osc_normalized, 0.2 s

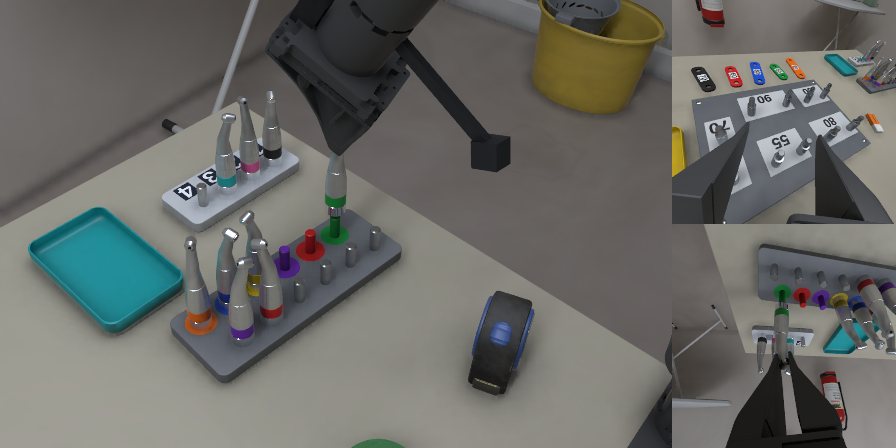R 404 -256 136, 51 3 -86, -24 97 -10, 11. L 300 376 134, 73 -53 -43, -58 -82 4, 75. Camera 79 142 528, 46 -56 -69, -75 -66 2

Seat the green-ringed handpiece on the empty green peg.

[0.000, -0.001, -0.019, 0.000, 0.000, 0.000, 0.97, 0.000, 0.000, 0.000, 0.000, 0.000, 0.000, -1.00]
